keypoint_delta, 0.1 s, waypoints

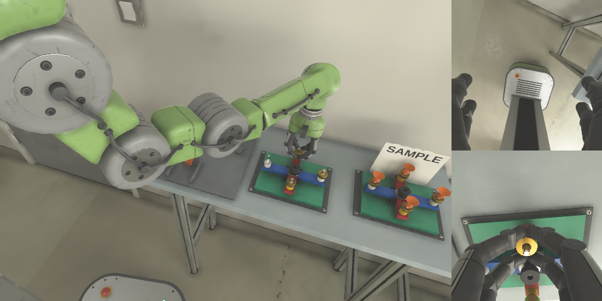R 223 649 587, -1 100 -1, 92 1 -38, 0, tips 19 -8 147, 18 6 148, -18 8 147, -18 -7 147. L -432 552 646, 0 100 0, 100 0 2, 126, tips 18 74 147, 18 -74 147, -18 -74 147, -18 74 147. Base. Camera 721, 0 74 67, 100 0 0

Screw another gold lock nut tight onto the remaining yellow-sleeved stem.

R501500499506501516491501488t500514493i500482490m500481490r500518491 L500501500500499498500500500 B501500500
